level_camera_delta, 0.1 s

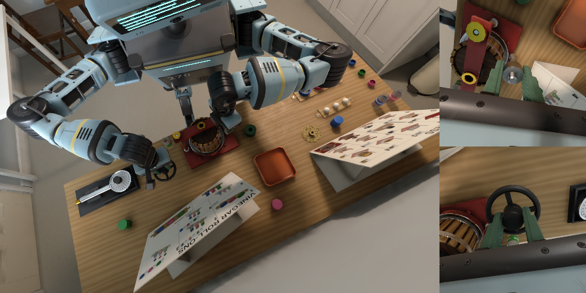R -272 702 180, 0 100 0, -90 0 -43, 31. L -31 634 313, 0 100 0, 57 0 -82, 29. Base. Camera 851, -8 93 35, 100 9 0

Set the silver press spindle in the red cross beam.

R500500500500500500469 L485493502500457500472 B500500500
